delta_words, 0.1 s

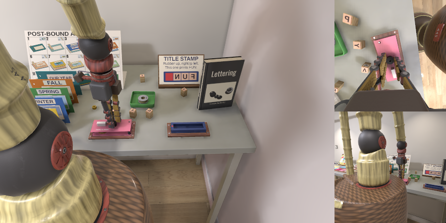R -182 514 533, 0 100 1, -17 1 -99, 20. Base. Camera 567, 1 66 75, 100 -2 0

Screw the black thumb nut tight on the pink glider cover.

R right 0 cw 29 close 5 B500500500
